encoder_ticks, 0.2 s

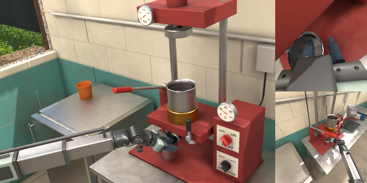R joints -10 92 173 173 19 -41 -5, 1040 229 56, 73 35 -59, 24 -93 -26, 37. Camera 939 -976 929, -2 90 -43, 99 -2 -11
1930,3098,173,173,2266,1583,1992,37

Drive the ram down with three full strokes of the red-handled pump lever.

1930,3098,173,173,2266,1584,1992,46
